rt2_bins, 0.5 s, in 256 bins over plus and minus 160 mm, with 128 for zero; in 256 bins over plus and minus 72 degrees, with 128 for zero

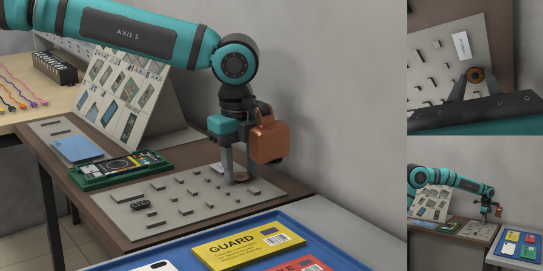R 575 -623 22, 0 0 -100, 96 -27 0, 41. Camera -235 -1386 504, 64 68 -34, 71 -70 -6

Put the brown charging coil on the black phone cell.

0 122 140 140 128 128 128 166
